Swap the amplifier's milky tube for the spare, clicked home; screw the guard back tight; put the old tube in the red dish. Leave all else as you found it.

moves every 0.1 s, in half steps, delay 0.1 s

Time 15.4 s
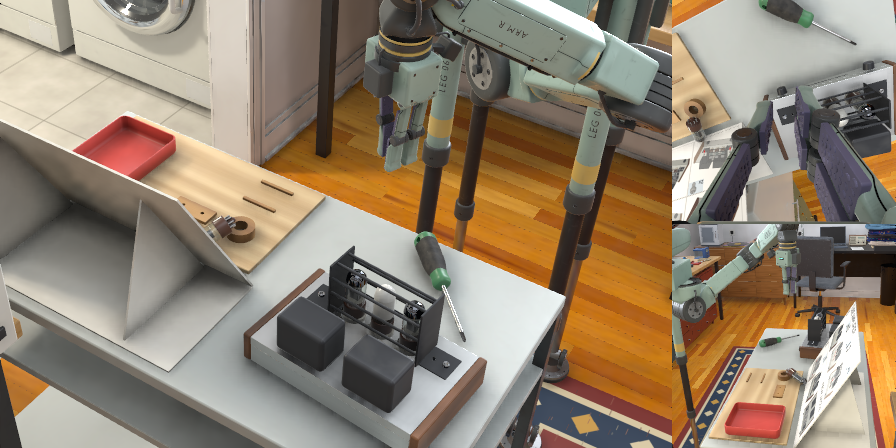C541 R526699514500600500559501419019e605680526

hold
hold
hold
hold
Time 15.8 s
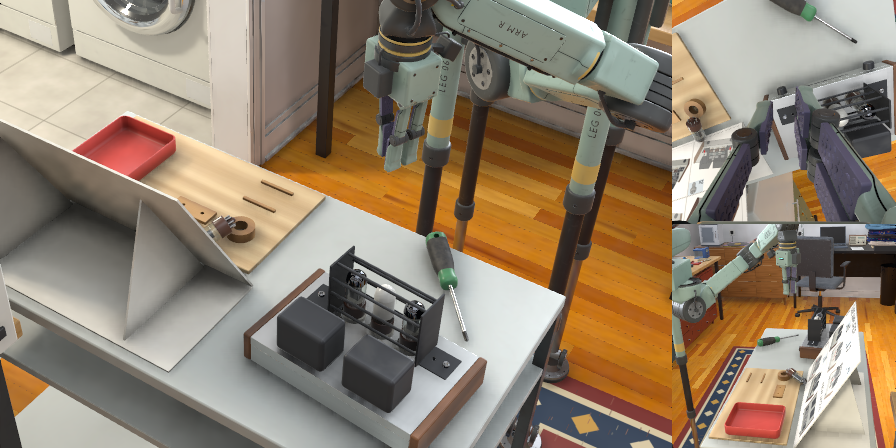C541 R526699514500600500559501419019e605680526

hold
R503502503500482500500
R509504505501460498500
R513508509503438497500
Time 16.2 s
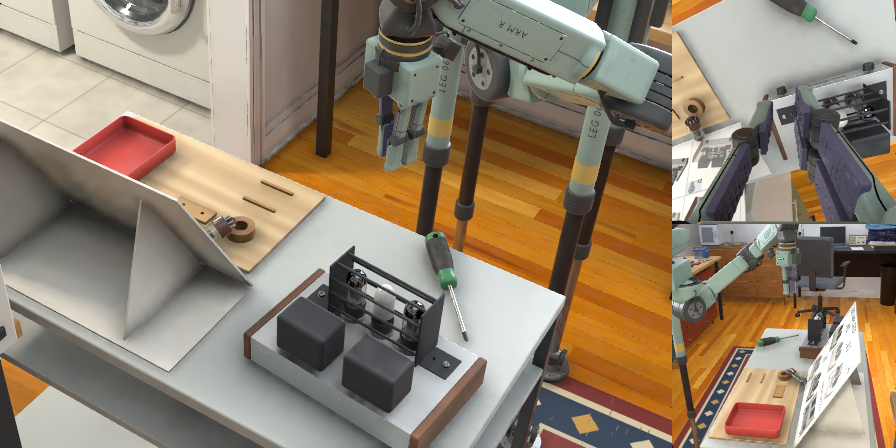C541 R527699514500600500569500428019e606679527

R515512513503422497527
R517514511504414498500e530466533
R517514511506414500500e531466537
R517514514506412500500e529490522
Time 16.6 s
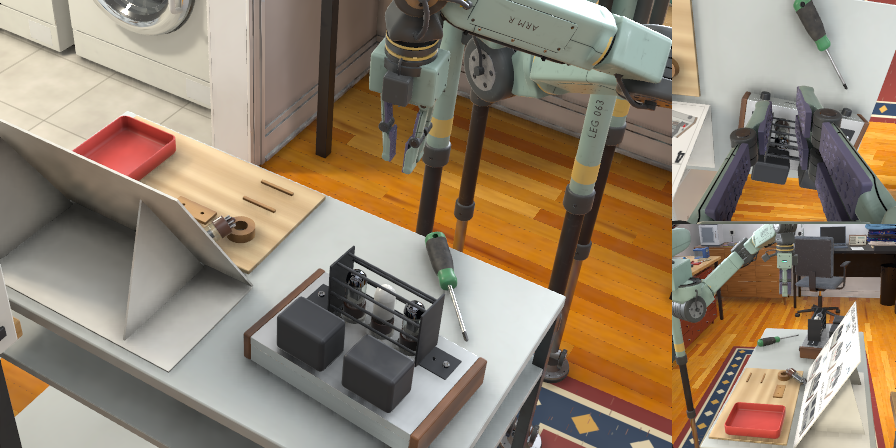C541 R530701517501600503596500473027e612672534

R517516514506410500500e528506511
R517516511506410502500e529516506
R517516511506410502500e535510514
R517516511506412502500e535512514
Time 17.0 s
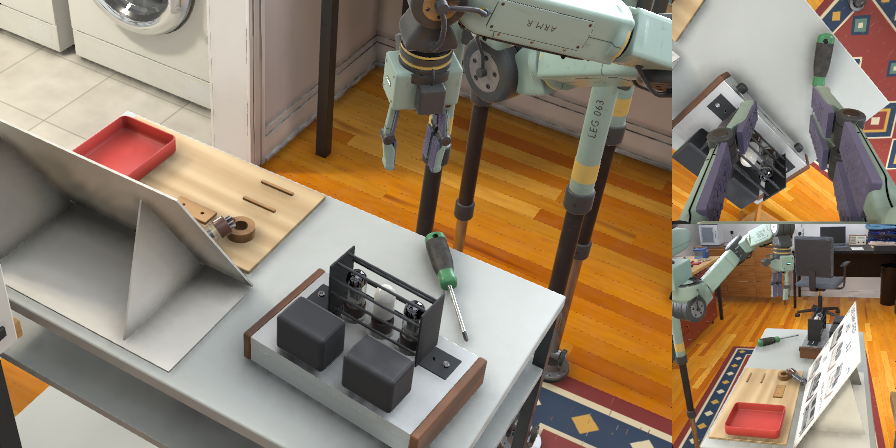C541 R534705520496600507588500547046e619674536

R517516511505412504500e535518511
R517516511505410504500e538516517
R517516511505414504500e537518516
R515516513502412504500e537508524
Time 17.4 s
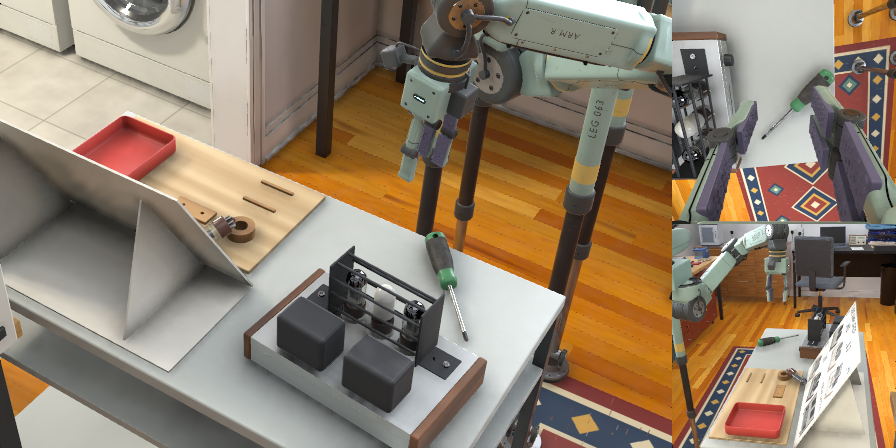C541 R537709522489599505541500591046e627677540

R517516511500412506500e536510526
R517516511500414506500e535510524
R518518510500412506500e530516518
R516518509499412504500e525514514
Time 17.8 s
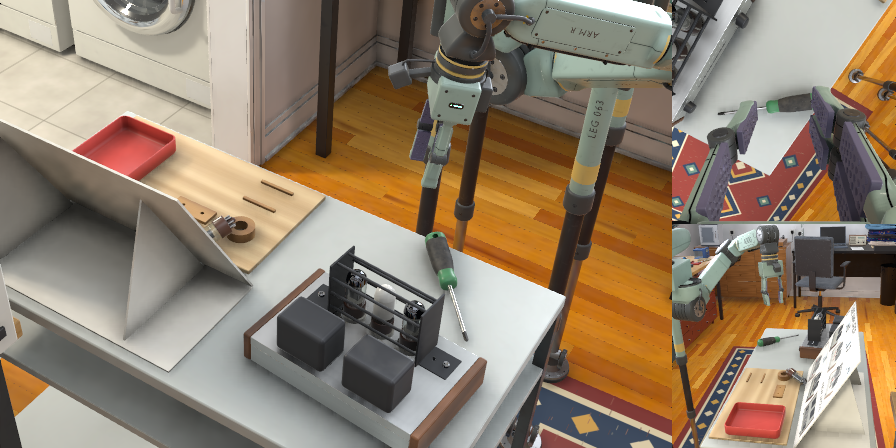C541 R540712525485599497484501599046e635679545

R517520511499412504500e520510514
R517520511499412504500e517498520
R517520511496412505500e513498516
R519522511495410503500e507492514
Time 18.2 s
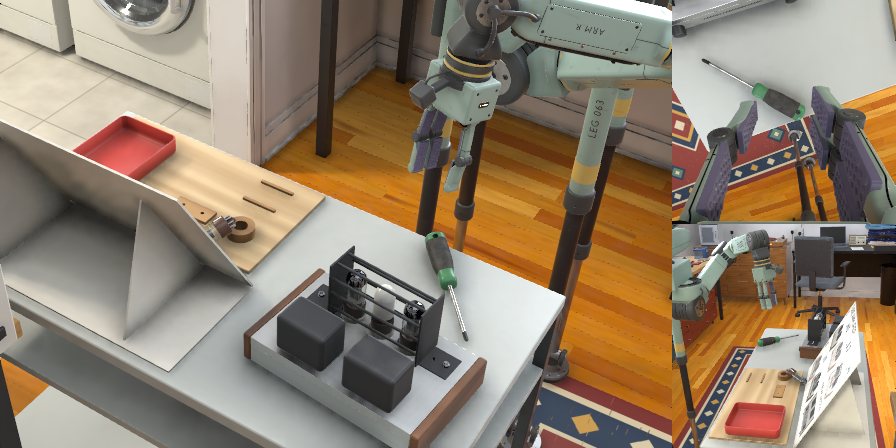C541 R544717527488598484421500561046e638680549

R518526510496412502500e500494503
R518530510496416502500e492498494
R515530510497426500500e491500489
R510528506497448500500e490508484
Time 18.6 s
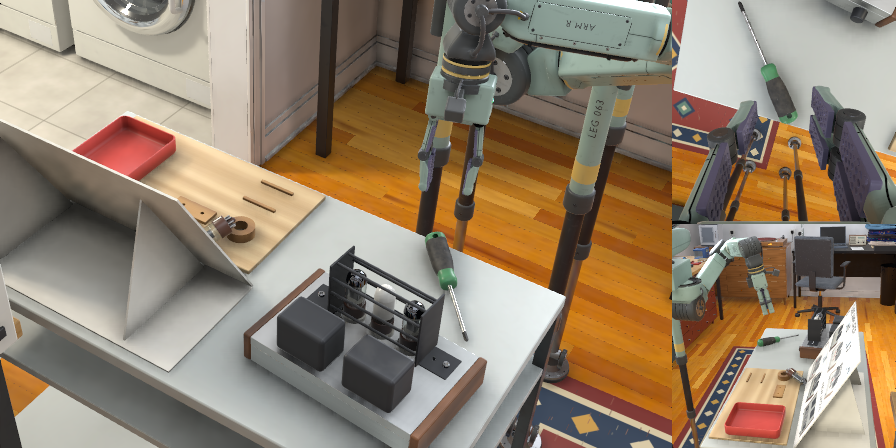C541 R548723529498597477400500510046e638679548

R505530504499470502500e493510486
R502546501500482500500e499510492
R502558501500490500500
R500558500500494500500
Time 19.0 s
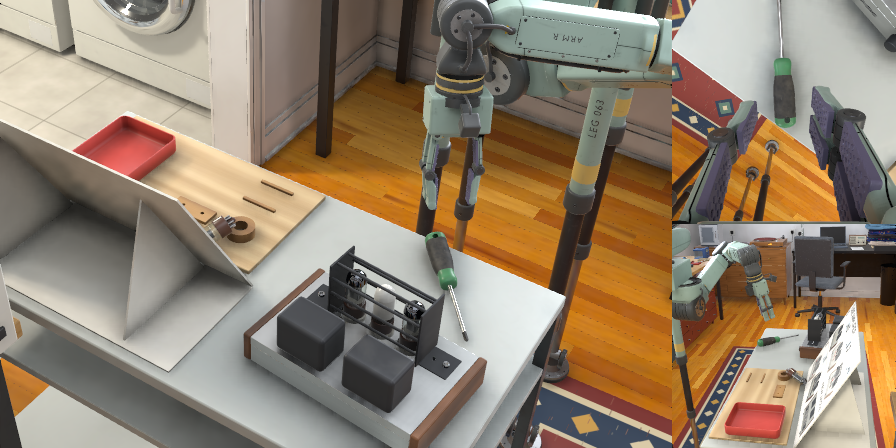C541 R549731530503597476401500488046e637682546

R500548500500494500500
R500528500
hold
R500500500
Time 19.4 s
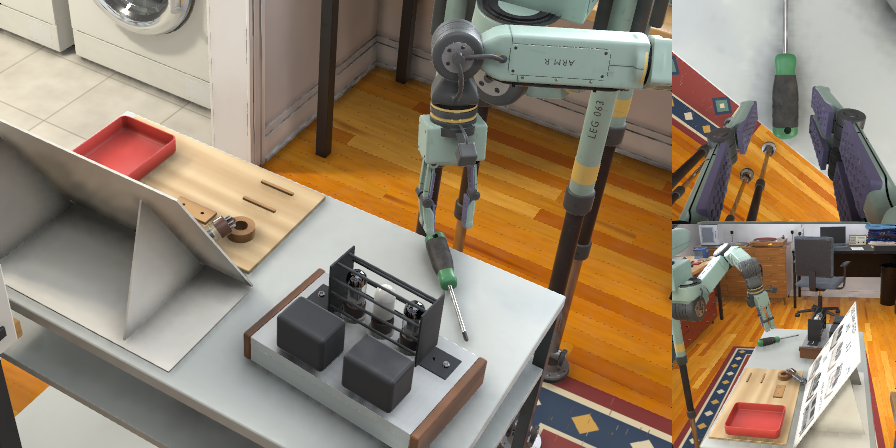C541 R549740530504597476401500484046e637683545

hold
R500504500
R499518502
R499534502
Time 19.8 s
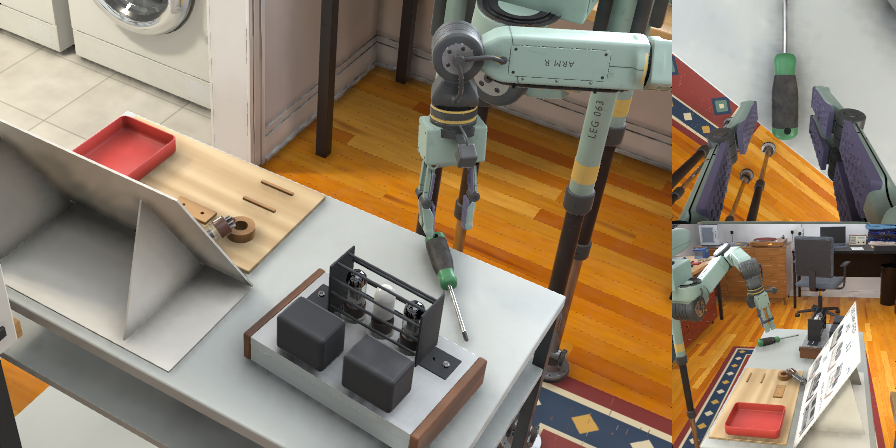C541 R549742530504597476401500484046e637683545

R499552502
R499562502
R499556502
R500540500
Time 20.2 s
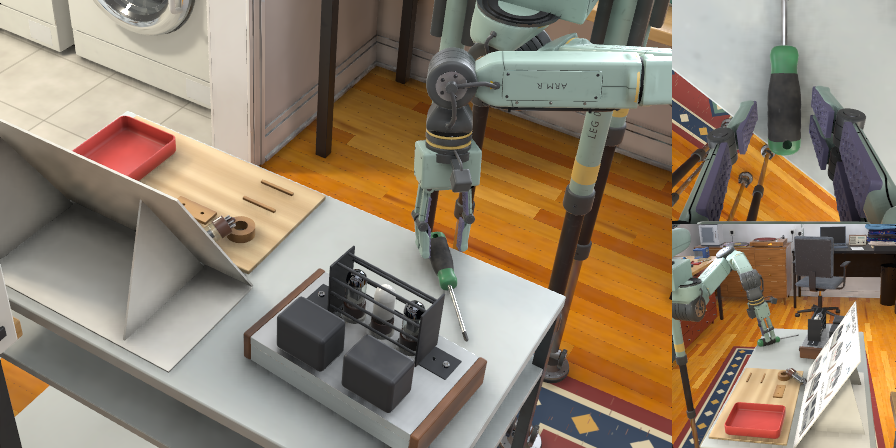C541 R549753530504597476401500484046e636687542

R500520500
hold
hold
R500500500500498500473
hold
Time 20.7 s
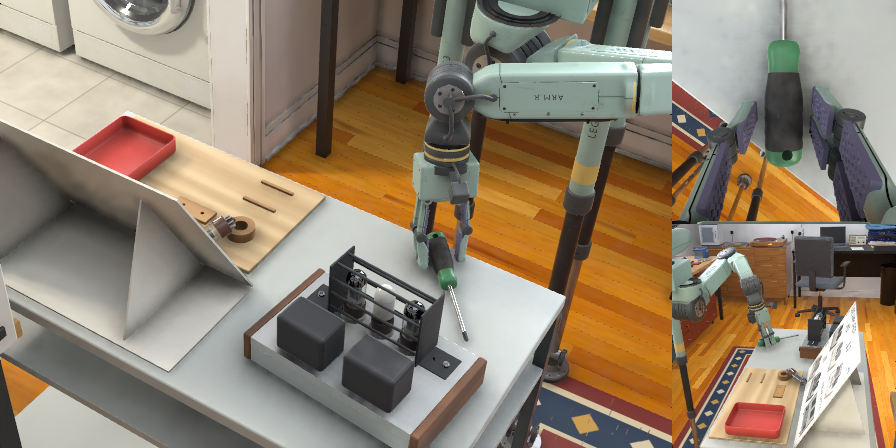C541 R548756530504597476401500484046e636687542

hold
hold
hold
hold
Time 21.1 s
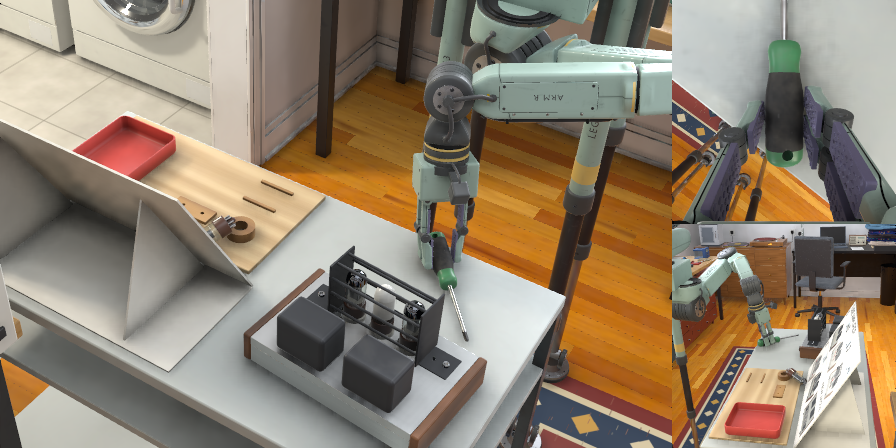C541 R548756530504597476401500484033e636687542

hold
hold
R500480500502500501500
R498456499507498501500
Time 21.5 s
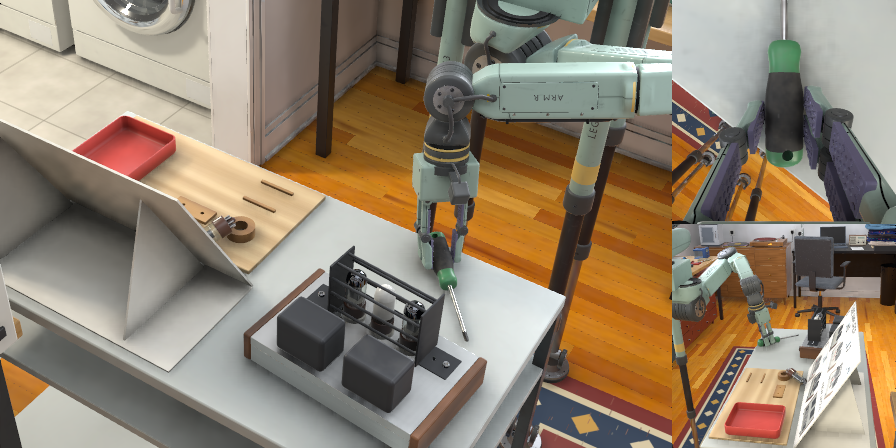C541 R548756530504597477401500484033e636687542

R494436498526494506500
R488422492549490513500e505524491
R485412490568484519500e492538475
R482406487584482522500
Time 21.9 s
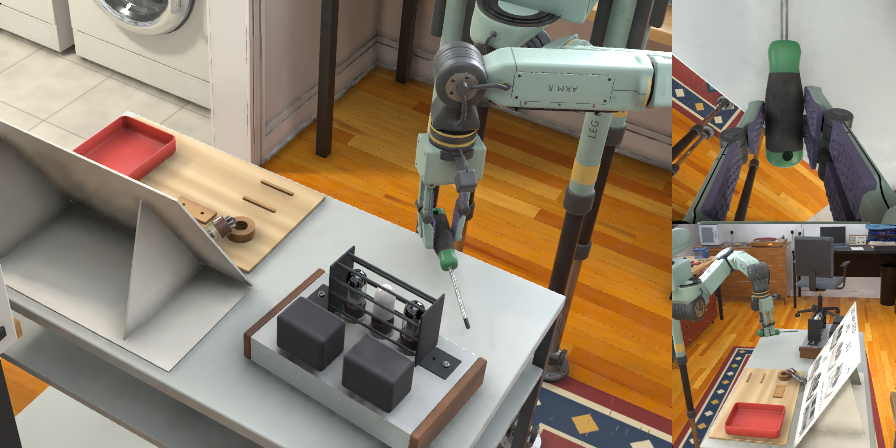C541 R547741529497600502403498478033e637691541

R486412480590480527500
R495426472590480530500
R508448462588482533500
R516466456582482533500
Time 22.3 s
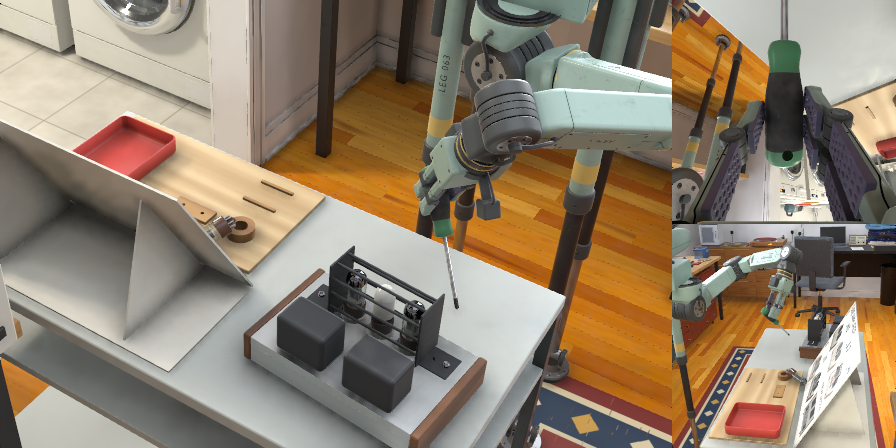C541 R545723525474576560407498462033e634704534

R518482457569484530500
R517494465554488523500
R510512479532492514500
R503524490516496506500
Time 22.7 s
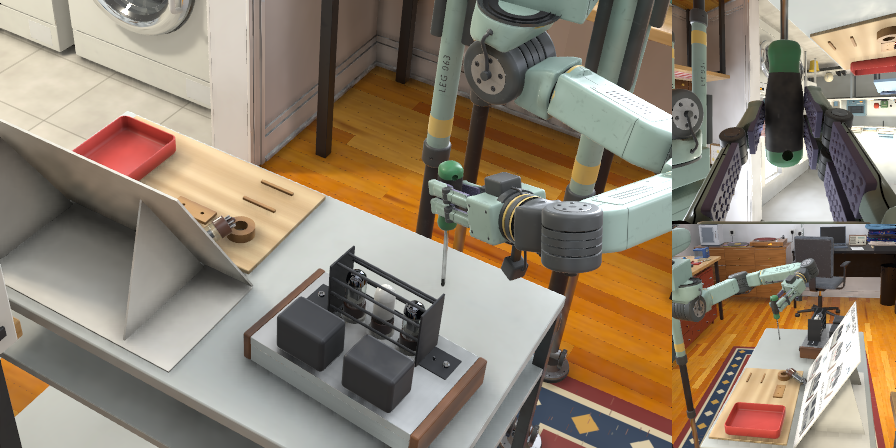C541 R549720516455535582412500452033e634719533

R501522496503498500500
R501514498493500496500
R500514500479500487500
R498514499469500481500
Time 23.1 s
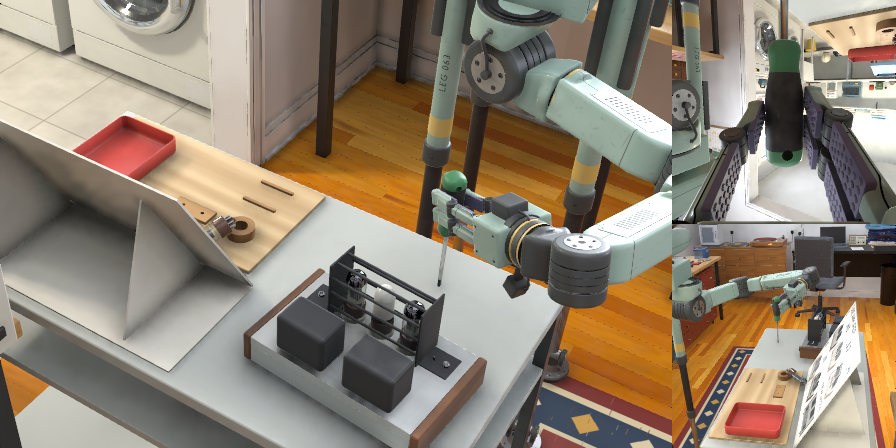C541 R549722516454533582413499451033e634719533

R498514499464500480500
R498514499463498479500
R498514499463498479500
R498512499463498479500
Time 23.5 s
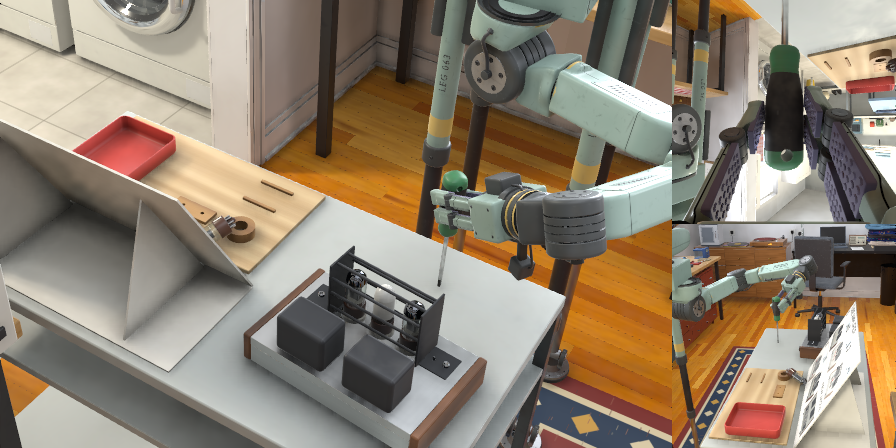C541 R549721516460557572413500451033e635708534

R498512499464500480500
R498510499463500482500
R498510499463498482500
R497508500463498479500
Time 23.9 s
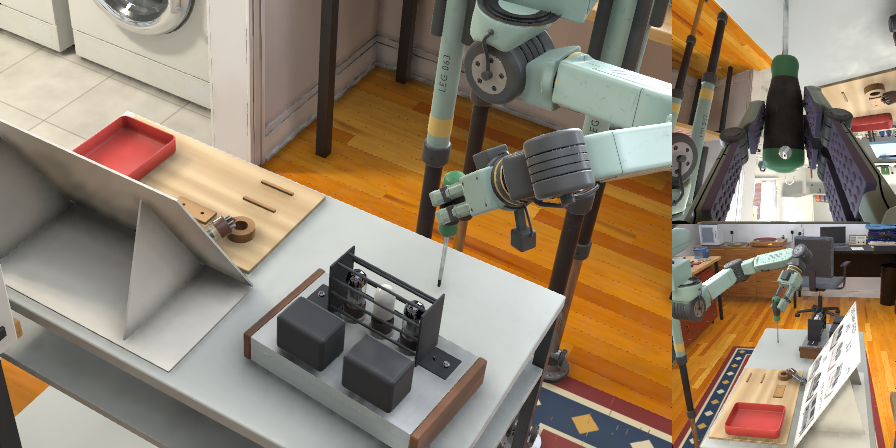C541 R549721516469577555413500451032e635697537

R497508500464500480500e500458516
R498508499463500482500
R500506497463500482500
R498506499465500483500
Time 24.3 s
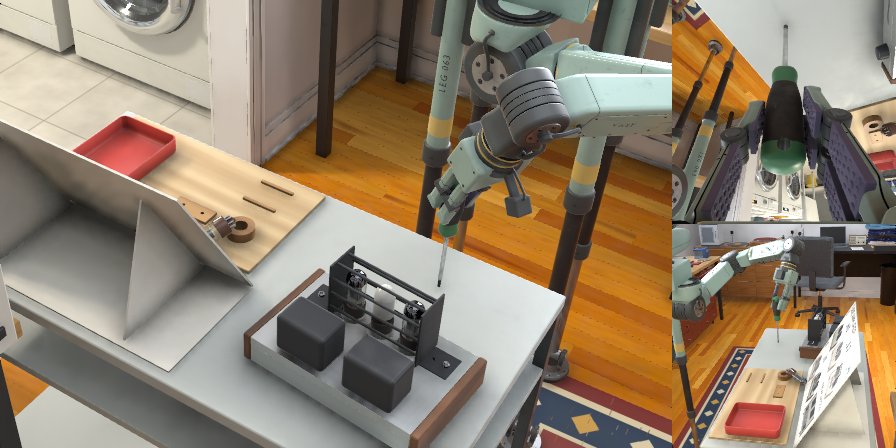C541 R549721517483594531413500451032e635687541

R497506500466500481500
R497506500466500481500
R498506499467500483500e494478508
R500506500470500485500e493496496
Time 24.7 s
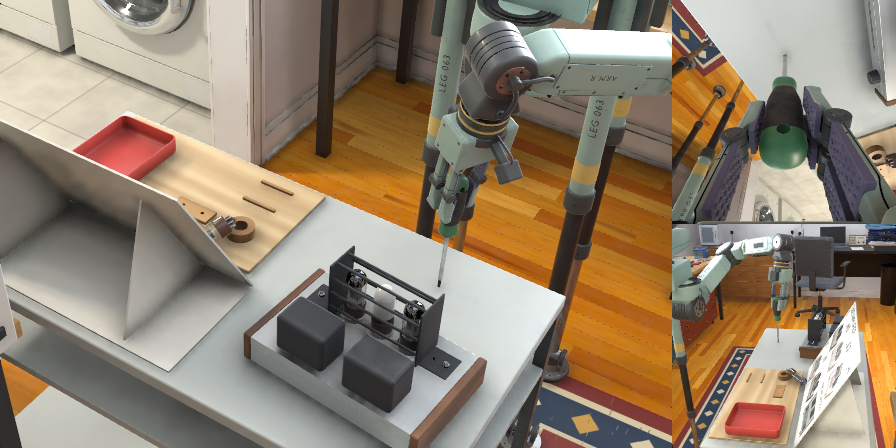C541 R548721517494599511413500451032e633679544

R500506500482500490500
hold
R500506497497500497500
hold
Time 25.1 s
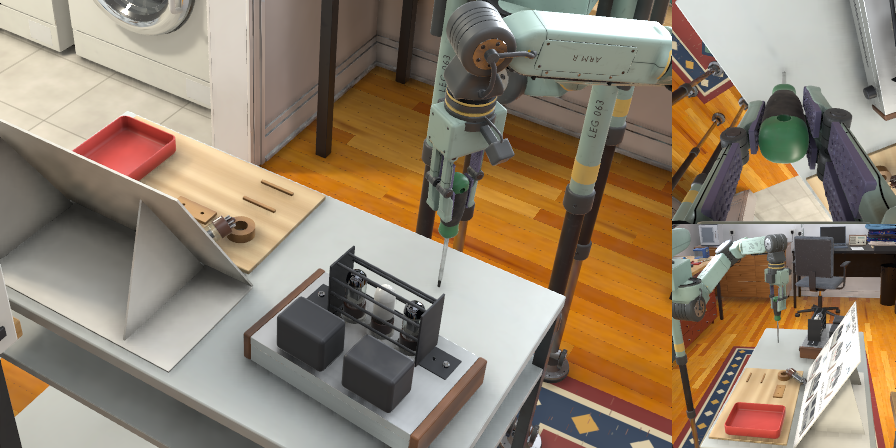C541 R548720517499600501413500451031e632679543

R501504498
R501494498
R503482497498504499500
R502470494498516499500
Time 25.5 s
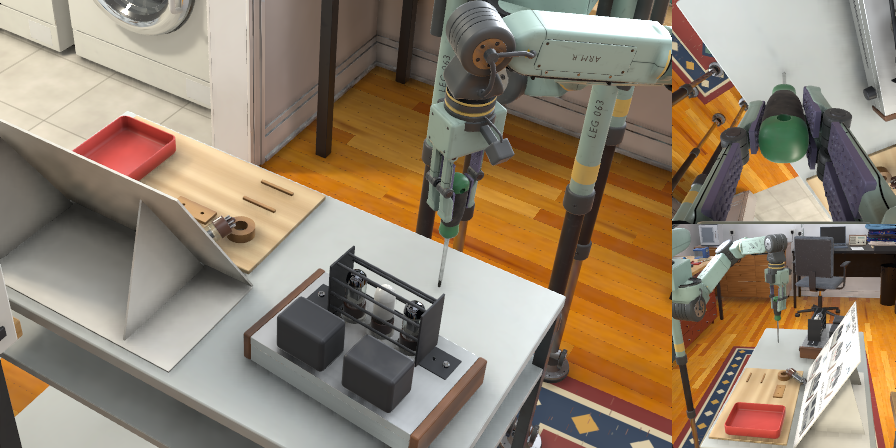C541 R548720517500600500413500451031e632678543

R503464487498534499500e492510485
R506458474500562500500
R510456464500584500500
R509458458500600500500
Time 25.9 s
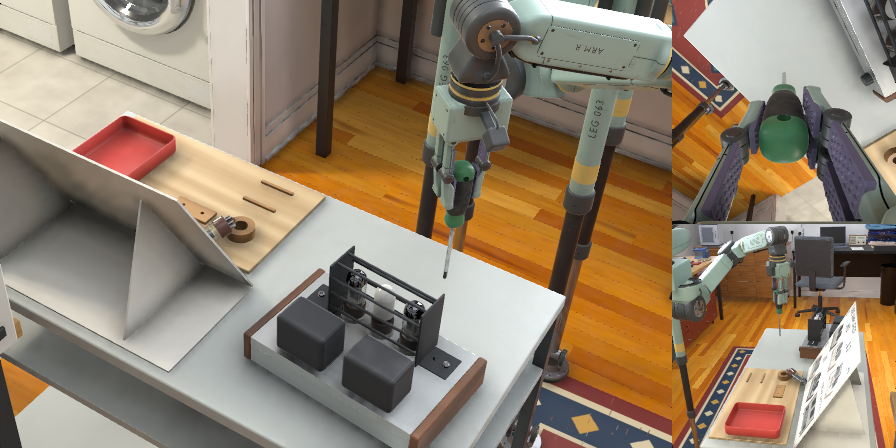C541 R550711513500600500401500484031e629682539

R506464456500612500500e473528464
R503474453498614499500e476504479
R499482452498614499500e480486493
R496486452498616499500e480484496
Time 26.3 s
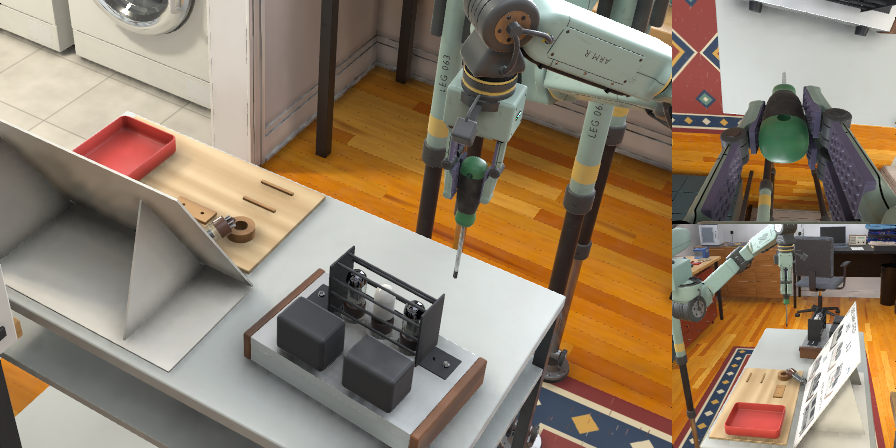C541 R551704502500600501428500570031e624684533

R495490451499618502500e480488493
R493494452499616502500e479492490
R492498454497616500500e478494489
R492500454497614500500e476496488
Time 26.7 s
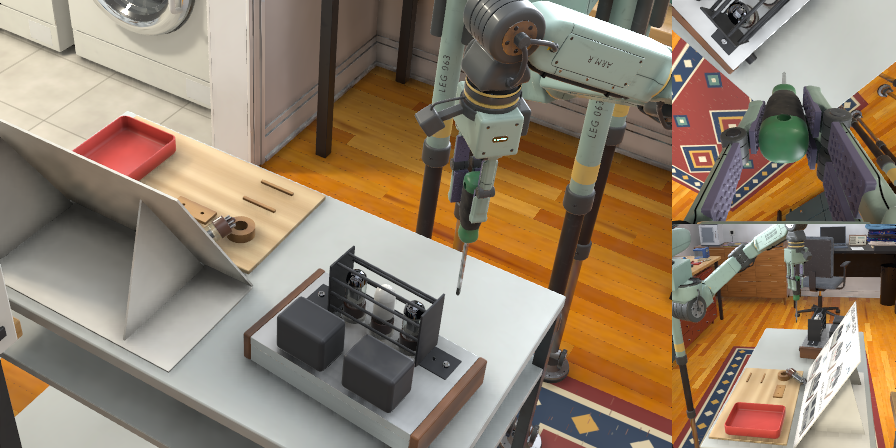C541 R550702493500600501496499600031e619683531

R491502453500616500500e472498487
R491502453500618500500e470498485
R491504453498618499500e470500485
R491504453497616500500e473502485
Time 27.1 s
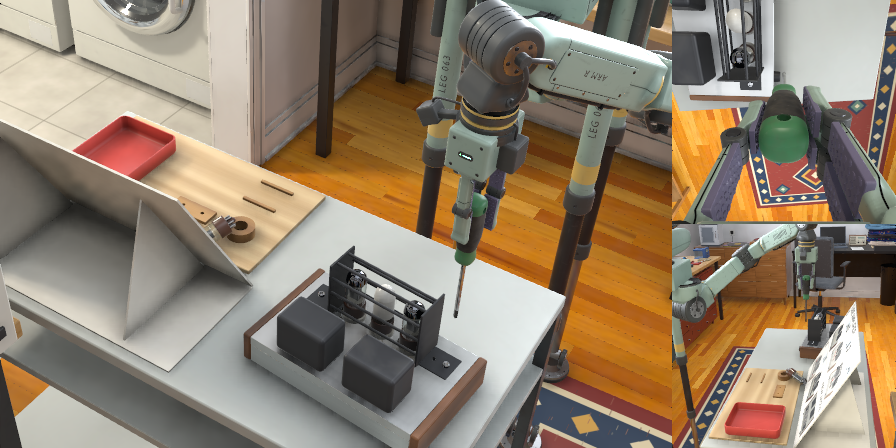C541 R548703482500600501574499567031e613682528

R491506453499614502500e470504485
R491506455500608500500e469502487
R491508461498594499500e474504488
R492506472497574500500e482504490
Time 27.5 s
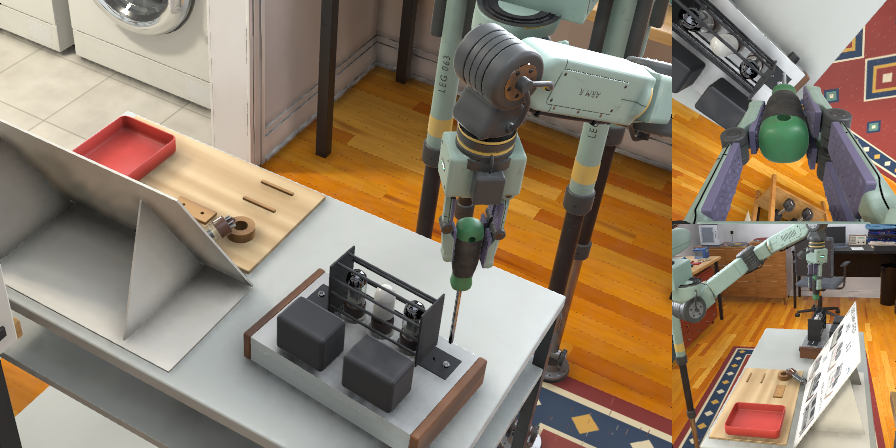C541 R546704472500600501600500492031e606683525

R496506480499550502500e490506494
R499502492500526500500
R500500497
hold
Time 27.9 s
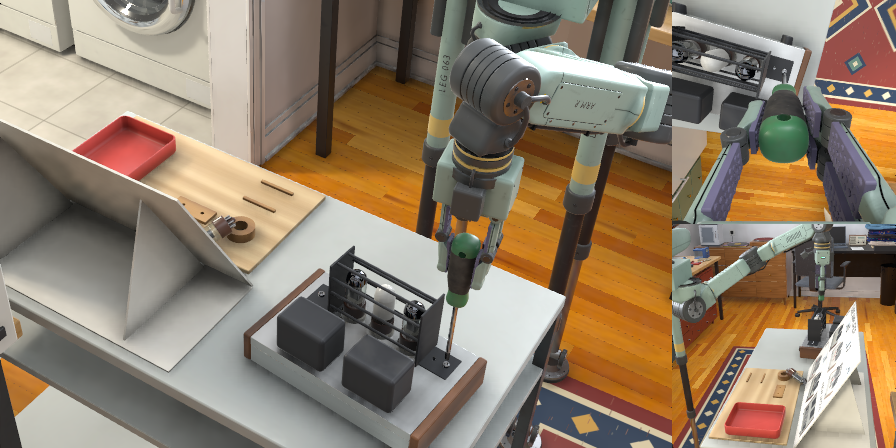C541 R545705469500600500592500461031e604684524

hold
R500504500500514500500
R500510500500530500500
R500514500500536500500
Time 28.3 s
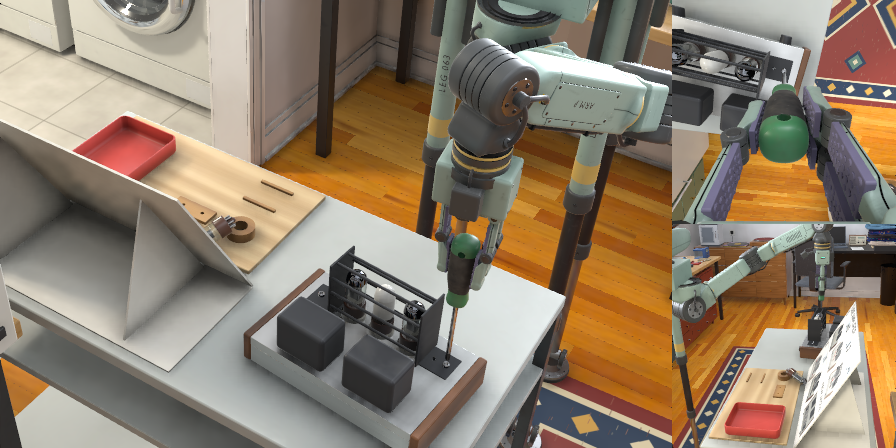C541 R545706469500600500589500455031e605685523

R500514500500524500500e507504501
R500508500500472500500e510478513
R500504500500414500500e507470516
R498504499500384500500
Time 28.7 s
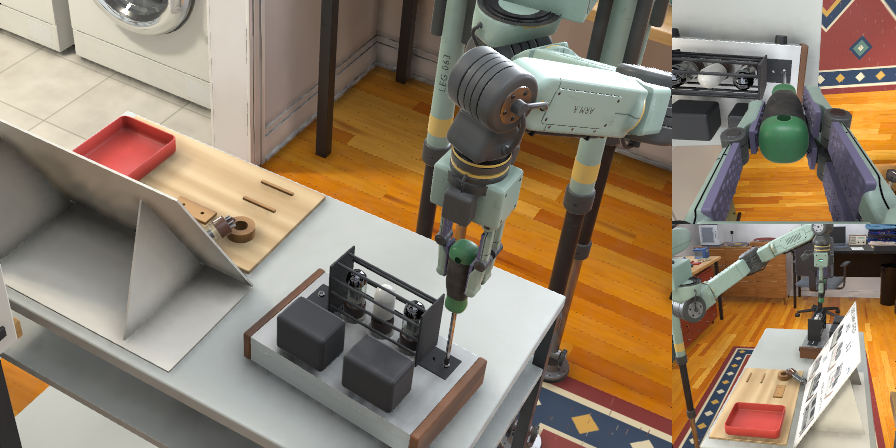C541 R545707469500600500591500460031e606682525

R497504500500380500500
R497504500500382500500
R498504499500380500500
R497504497502380501500
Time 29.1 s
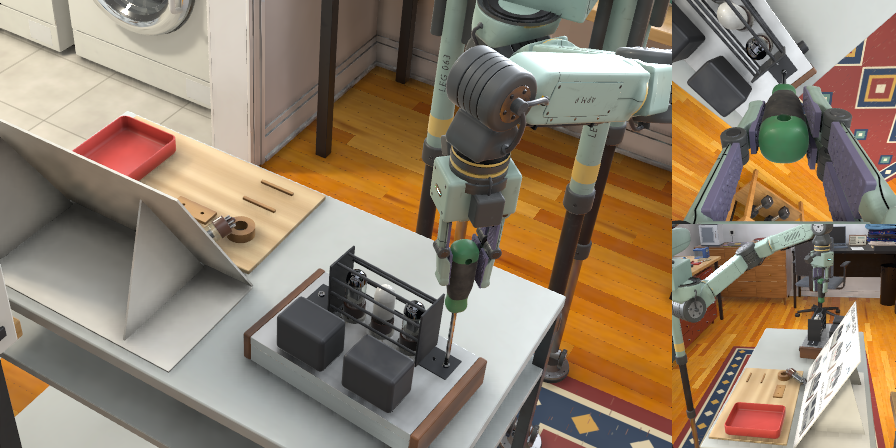C541 R545707469500600499584500555031e606678527

R497504497502378501500
R497502497500380500500
R500502497500378500500
R500502497499378502500e500490506
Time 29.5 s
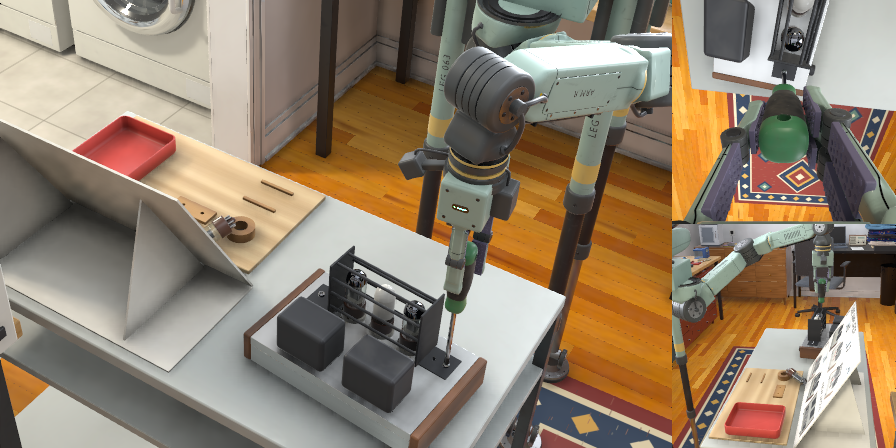C541 R544707468501600500519500598031e605673529

R500502497499382502500e502500501
R500502497499380502500e503508497
R500502497499382502500
R501502498499380502500e504504498
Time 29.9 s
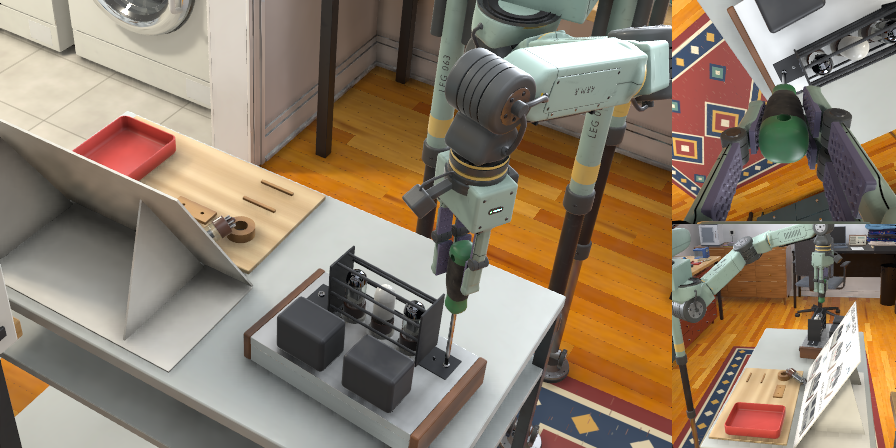C541 R544707468500600500436500577031e604673530

R501502498500378500500
R501502498500384500500e503504500
R501502498500380500500
R503502500499378502500e506502500
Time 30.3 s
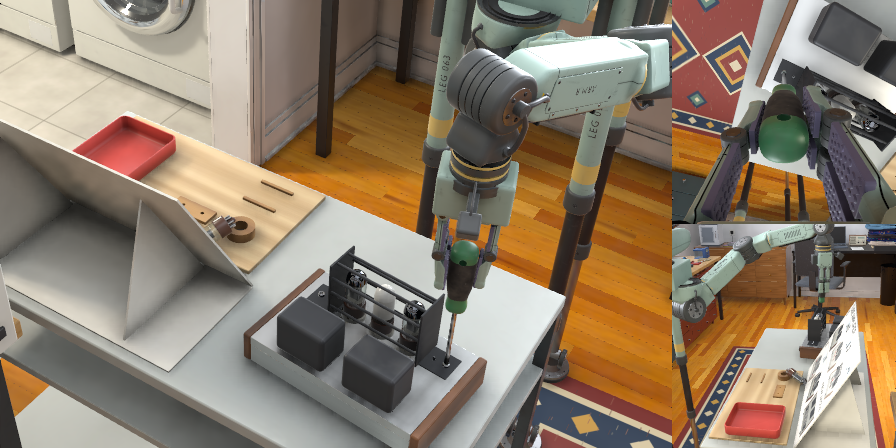C541 R545707468500600500401500488031e604673530

R502502501499378502500e507504498
R500502500500380500500e504504498
R500502500500382500500e503504500
R500502500500382500500
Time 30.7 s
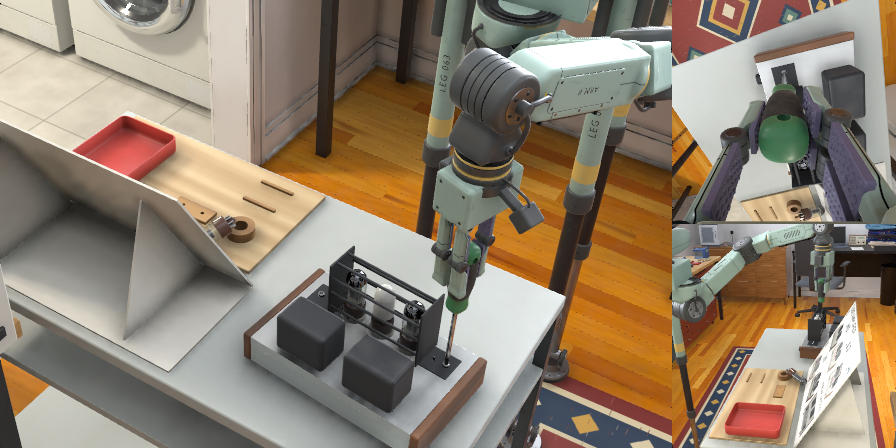C541 R545707468500600500448500415031e605673530

R502502501500380500500e504502501
R499502502500382500500
R499502502498392499500e501488508
R499502502498432499500
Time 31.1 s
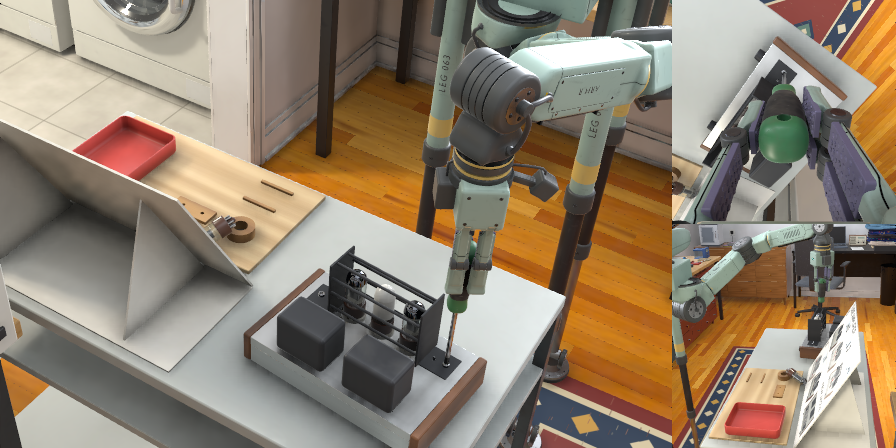C541 R545707468500600500523500403031e605672531

R500502500500476500500
R501502498500496500500
hold
R500500500
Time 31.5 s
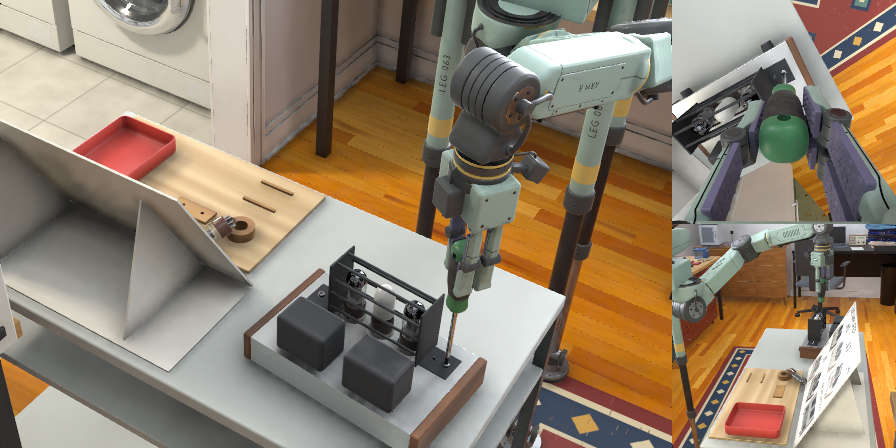C541 R545707469500600500543500410031e605671531

R500496500
R500490500498510499500
R498490499498550499500
R498494499500592500500
R500500497500612500500
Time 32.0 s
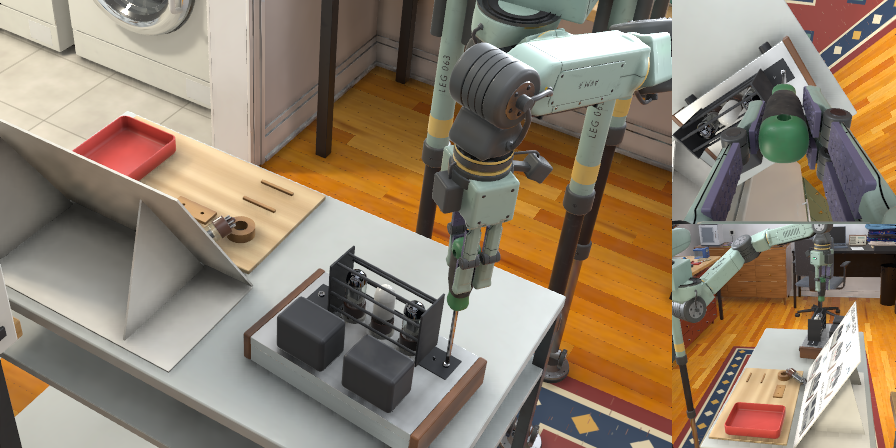C541 R545706468500600500507500400031e605673530

R501500498500616500500
R500500500500616500500
R498500499500618500500
R497500497500616500500
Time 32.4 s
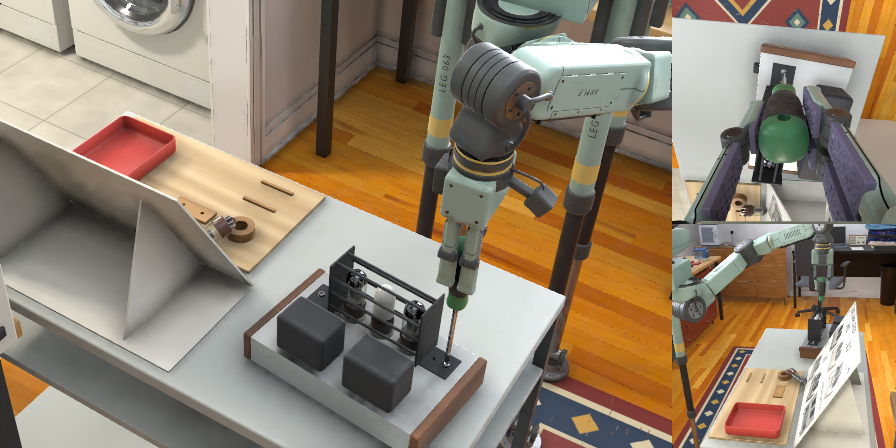C541 R545706468500600500428500430031e605677527

R498500499500618500500
R498500499500618500500
R498500499498616499500
R497500500498620499500
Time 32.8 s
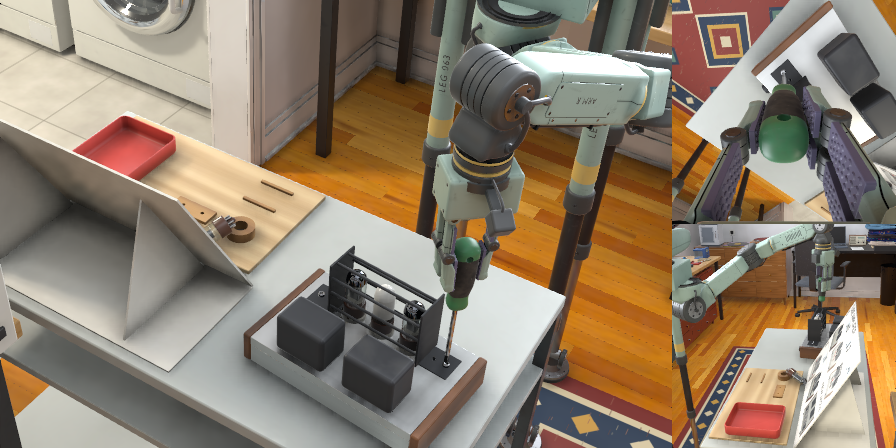C541 R545706468500600500400500500031e604681525

R499500502500618500500
R499500502501616498500e497498500
R499500502500618500500
R497498503500618500500
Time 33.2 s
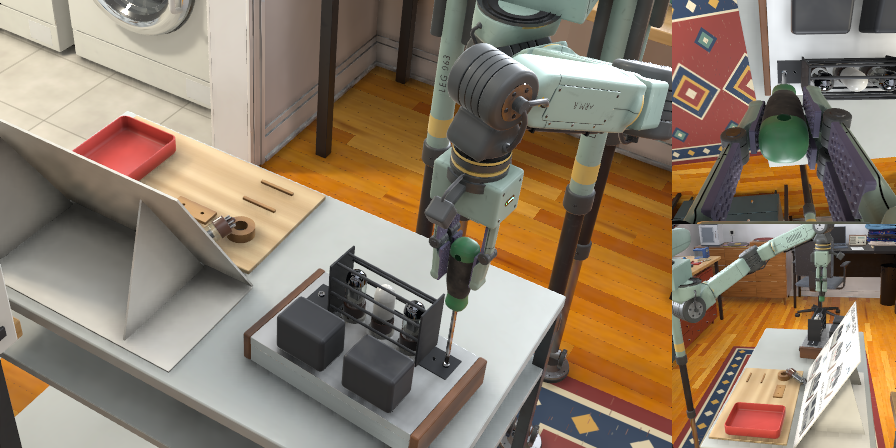C541 R545706468500600500436500577031e604682524

R499500502500618500500e502498501
R499500502500620500500
R500498503500618500500
R502500501500614500500e502494504
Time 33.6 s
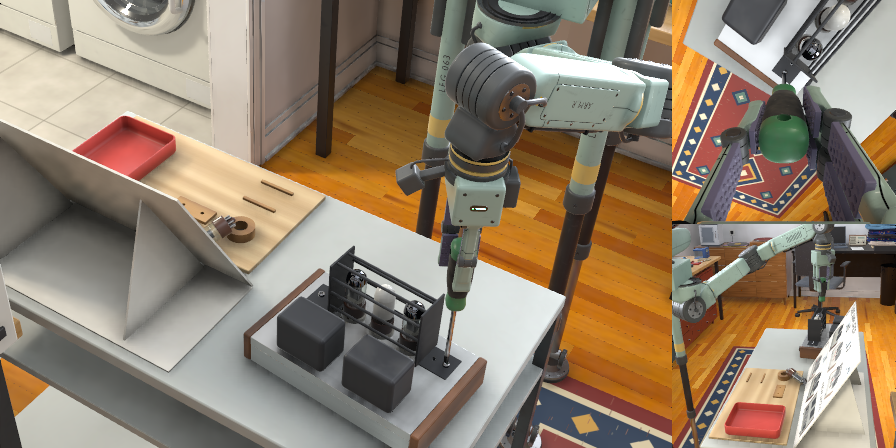C541 R544706468500600500520500598031e604684524

R502502501501616498500
R503498503500618500500
R502498501500610500500
R500500500500568500500
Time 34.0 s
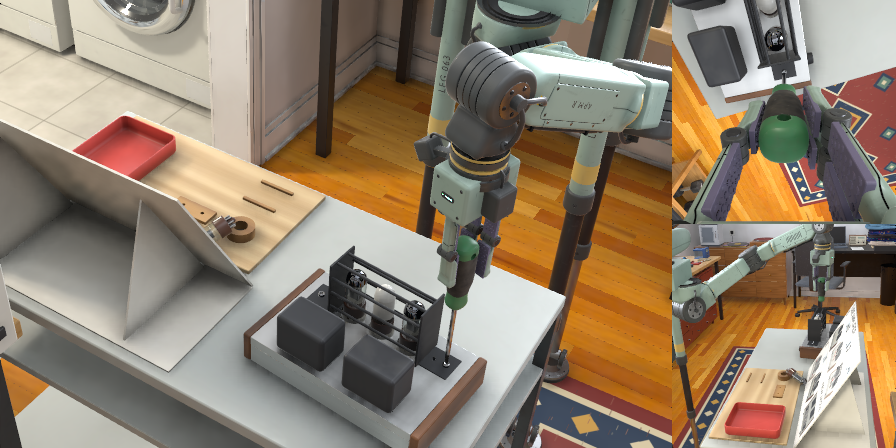C541 R545706469500600500592500540031e605684524

R499500502500524500500
hold
hold
R501506498500500500500e506492505
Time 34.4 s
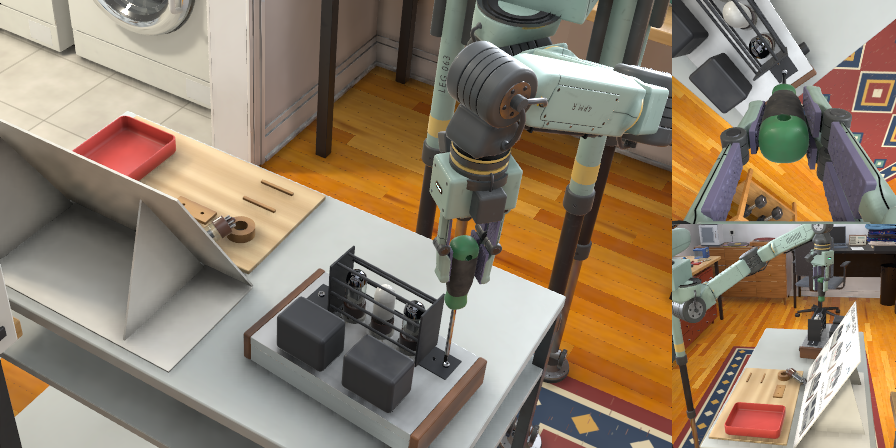C541 R545706469500600500596500530031e605685524

R503512500e509488508
R503510500
hold
hold
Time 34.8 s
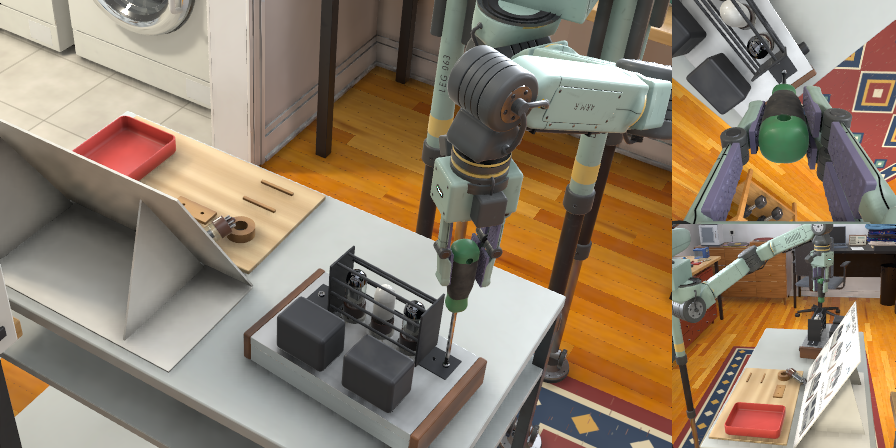C541 R545707469500600500596501529031e606683525

hold
R498504499500452500500
R498504499500402500500
R498504499500382500500
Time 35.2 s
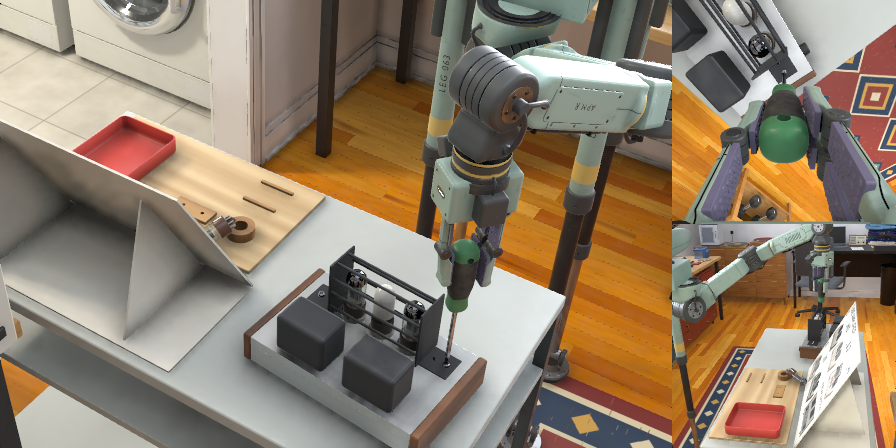C541 R545707469500600500580500560031e606682525

R500504497500380500500
R500504497500382500500
R500504497500382500500
R500504497500382500500
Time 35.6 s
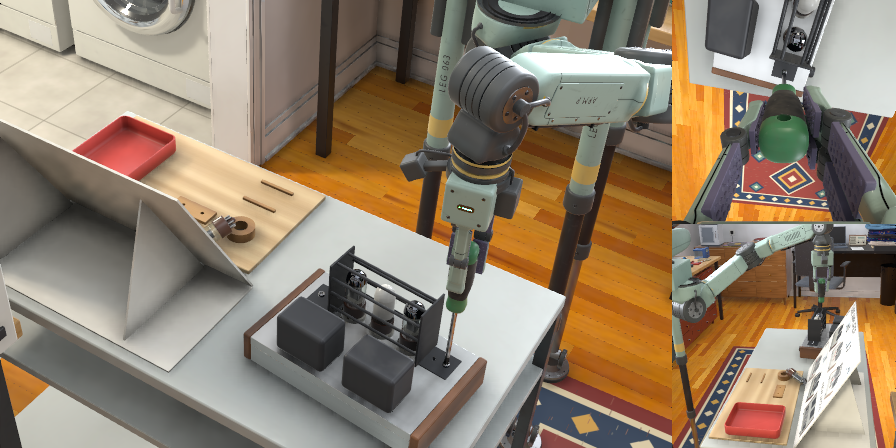C541 R545707468500600500515500599031e606678527

R501504496500380500500
R501504496500380500500
R500504497500382500500e499486507
R501504498498378499500e502494504
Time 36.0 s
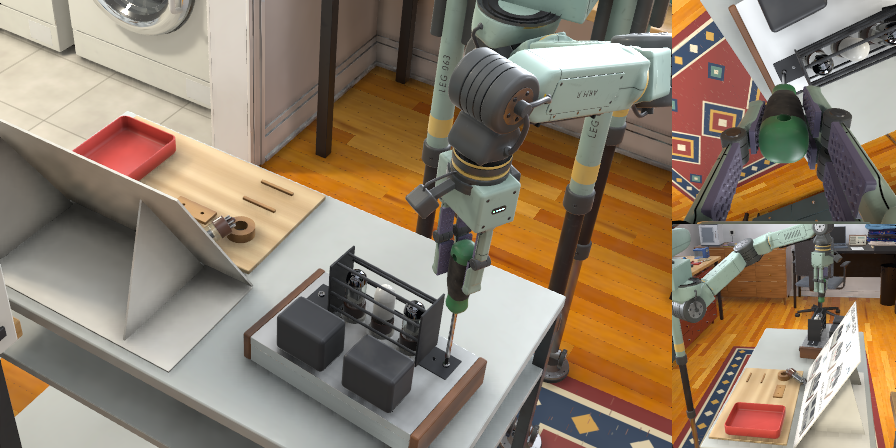C541 R545707468500600500426499567031e605674529

R501504498498380499500
R504504498500382500500e503502500
R504504498500380500500
R503502500500380500500e504506498
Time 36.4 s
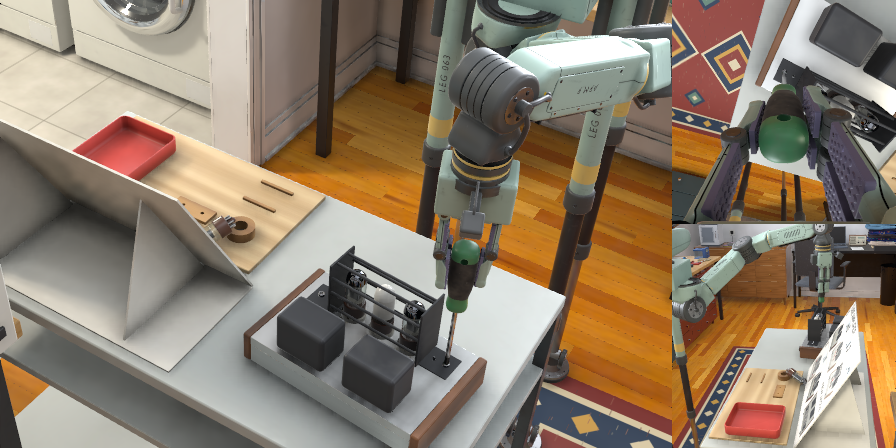C541 R545707468499600500401500485031e605673530

R503502500498382499500
R500502500500382497500e501502498
R500502500500382500500e501502498
R500502500500384500500e502500501
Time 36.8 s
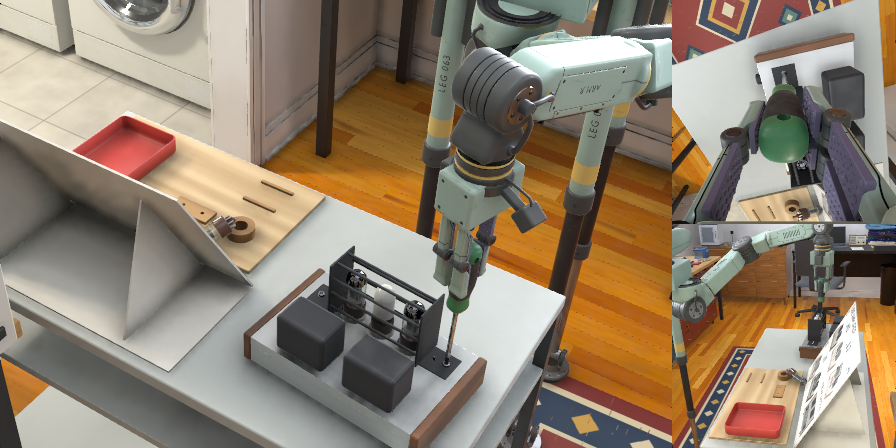C541 R546707468500600500440500420031e606673530

R502502501500380500500e503502500
R499502502498380499500
R499502502498390499500
R500496500500432500500
